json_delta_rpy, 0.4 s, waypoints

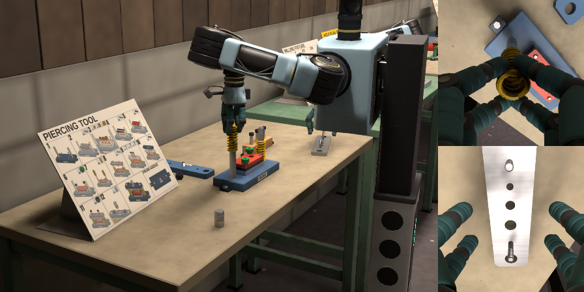R 212 -466 64, 0 1 -100, -99 -13 0, 70, tips 19 -43 131, 19 43 131, -19 43 131, -19 -43 131. L 376 27 183, 2 2 -100, 58 -82 -1, 3, tips 21 9 129, 19 -10 129, -19 -2 127, -19 3 128. Base. Camera -237 1608 665, 37 -88 -30, -92 -38 -1

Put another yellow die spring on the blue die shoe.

{"right": {"position": {"x": -0.2, "y": -0.5, "z": 0.6}, "grip": 0.62, "thumb": {"thumb_x": 0.0, "thumb_y": -0.1, "thumb_z": 0.0}, "index": {"index_x": 0.0, "index_y": -0.3, "index_z": 0.0}, "middle": {"middle_x": 0.0, "middle_y": 0.3, "middle_z": 0.0}, "ring": {"ring_x": 0.0, "ring_y": -0.3, "ring_z": 0.0}}, "left": {"position": {"x": -0.3, "y": 0.8, "z": -69.5}, "rotation": {"roll": -0.1, "pitch": -0.1, "yaw": 0.0}, "grip": 0.00, "thumb": {"thumb_x": -2.8, "thumb_y": -12.1, "thumb_z": -6.0}, "index": {"index_x": 0.0, "index_y": 21.0, "index_z": -12.0}, "middle": {"middle_x": 0.0, "middle_y": 17.0, "middle_z": -11.0}, "ring": {"ring_x": 0.0, "ring_y": -17.0, "ring_z": -10.8}}, "base": {"forward": 0.1, "left": 0.1, "turn_left": 0.0}}
